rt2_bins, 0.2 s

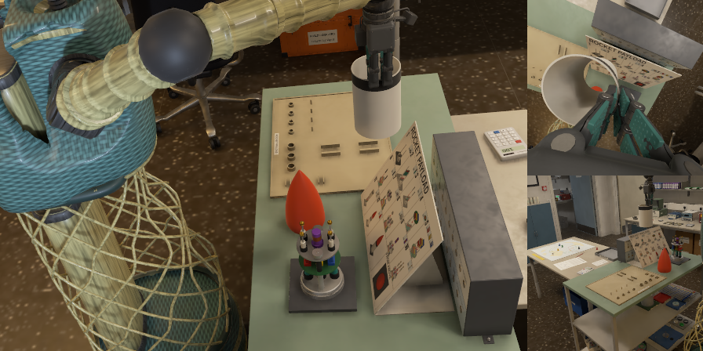R 742 -306 520, 0 -1 -100, -10 -99 1, 7. Base. Camera 419 -1478 1349, 2 74 -67, 98 -14 -13

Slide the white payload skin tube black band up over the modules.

0 102 100 121 128 128 128 255 128 128 128
